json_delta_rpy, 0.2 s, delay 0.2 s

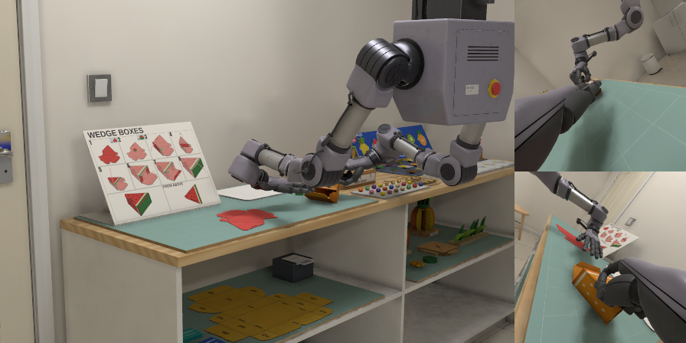R 535 -125 843, 15 35 -93, 37 85 38, 0, tips 33 78 95, 26 106 123, 5 40 64, -11 37 59, -27 36 54. L 528 115 809, -2 -37 -93, 4 93 -37, 31, tips 56 -104 74, 30 -143 97, 5 -157 98, -20 -144 98, -44 -122 85. Base. Camera -1155 1464 1297, 80 -58 -17, -59 -81 0

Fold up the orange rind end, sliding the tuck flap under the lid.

{"right": {"position": {"x": 7.4, "y": 3.4, "z": 4.3}, "rotation": {"roll": -0.4, "pitch": 0.1, "yaw": 0.0}, "index": {"index_x": 1.4, "index_y": 10.2, "index_z": -3.1}}, "left": {"position": {"x": 17.2, "y": -9.9, "z": 33.4}, "rotation": {"roll": 0.3, "pitch": -0.2, "yaw": 1.1}, "grip": 0.31, "ring": {"ring_x": 0.3, "ring_y": 1.1, "ring_z": 1.2}}}
